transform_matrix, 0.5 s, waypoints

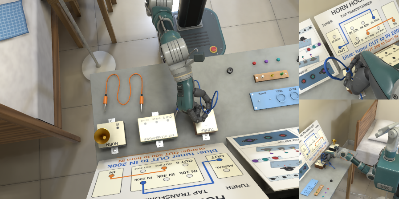R 641 -167 80, 51 68 -53, 80 -60 0, 3, tips 17 33 107, 18 58 109, 7 44 64, -10 42 57, -22 41 52. Camera 784 -353 835, -28 1 -96, 16 99 -3
matrix: 0.314 0.802 0.507 0.641 0.426 -0.597 0.680 -0.167 0.848 0.002 -0.529 0.080; gripper: 0.003; thumb: 0.017 0.033 0.107; index: 0.018 0.058 0.109; middle: 0.007 0.044 0.064; ring: -0.010 0.042 0.057; little: -0.022 0.041 0.052

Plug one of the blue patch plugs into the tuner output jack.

matrix: 0.314 0.803 0.507 0.641 0.426 -0.597 0.680 -0.167 0.848 0.003 -0.529 0.074; gripper: 0.000; thumb: 0.018 0.037 0.104; index: 0.020 0.052 0.105; ring: -0.010 0.043 0.057; little: -0.021 0.041 0.052
